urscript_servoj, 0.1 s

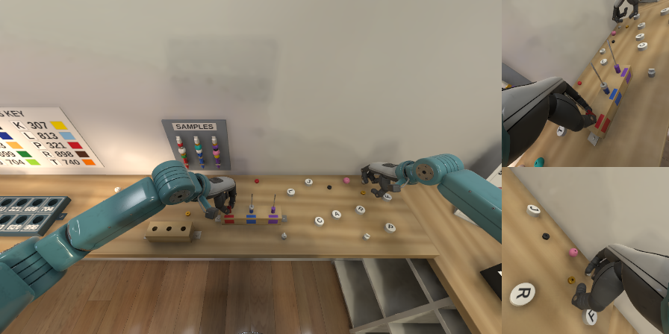R joints 40 55 -39 81 59 -50 4, 557 -404 26, 0 0 -100, 98 18 0, 14, tips 17 26 107, 17 67 108, 7 43 74. L joints 45 32 -55 112 39 -70 35, 456 64 62, -7 -12 -99, -86 50 0, 0, tips 16 -35 124, 17 -56 126, 6 -45 63. Torso joints 350. Base. Head 0 45. Camera 135 0 549, 71 0 -71, 0 -100 0
servoj([0.7006, 0.9539, -0.6731, 1.4138, 1.0312, -0.8760, 0.0709]) # right
rq_move(218) # right
set_thumb([0.017, 0.026, 0.107]) # right
set_index([0.017, 0.067, 0.108]) # right
set_middle([0.007, 0.043, 0.074]) # right
servoj([0.7907, 0.5664, -0.9686, 1.9611, 0.6797, -1.2272, 0.6038]) # left
rq_move(254) # left
set_thumb([0.016, -0.035, 0.124]) # left
set_index([0.017, -0.056, 0.126]) # left
set_middle([0.006, -0.045, 0.063]) # left
set_torso([0.350])
set_base([0.000, 0.000, 0.0000])
set_head([-0.0001, 0.7853])

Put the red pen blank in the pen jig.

rq_move(217) # right
set_index([0.018, 0.067, 0.108]) # right
servoj([0.7916, 0.5688, -0.9757, 1.9586, 0.6776, -1.2188, 0.6064]) # left
rq_move(255) # left
set_thumb([0.017, -0.046, 0.121]) # left
set_index([0.018, -0.045, 0.122]) # left
set_middle([0.006, -0.045, 0.062]) # left
set_base([0.000, 0.000, -0.0001])
